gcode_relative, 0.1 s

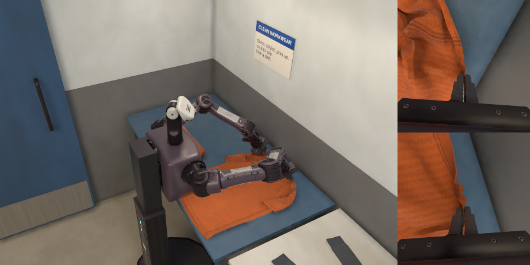R 691 -157 864, 56 0 -83, 79 -31 53, 4. L 694 93 863, 56 0 -83, 79 30 53, 2. Base. Camera -442 -1198 2237, 37 72 -58, 88 -47 -1

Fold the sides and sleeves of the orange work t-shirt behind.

T1 G91 G1 X0.2 Y0.2 Z-0.9 A0.0 B0.0 C0.0 S0.0
T2 G91 G1 X0.9 Y-1.0 Z-0.8 A0.0 B0.0 C0.0 S5.1
